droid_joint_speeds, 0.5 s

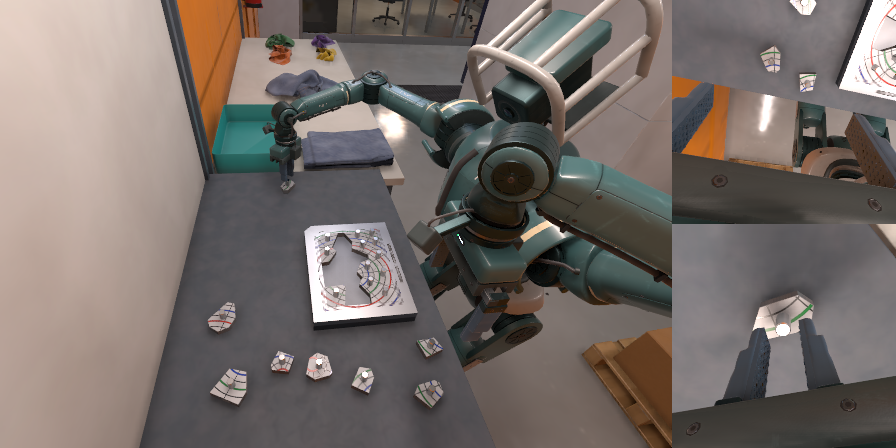R joints 98 59 -106 84 -84 81 -121, 504 -382 56, 0 1 -100, -58 -82 -1, 26. L joints 6 124 28 118 -43 99 -141, 285 304 325, 0 0 -100, 0 -100 0, 110. Torso joints 373. Base. Camera 502 551 693, -14 -72 -68, -99 13 6

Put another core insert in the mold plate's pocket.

[-0.09, -0.01, -0.01, -0.02, -0.03, -0.09, 0.00, 0.77, 0.00, 0.00, 0.00, 0.00, 0.00, 0.00, 0.00, 0.00, 0.000, 0.000, 0.000, 0.000]
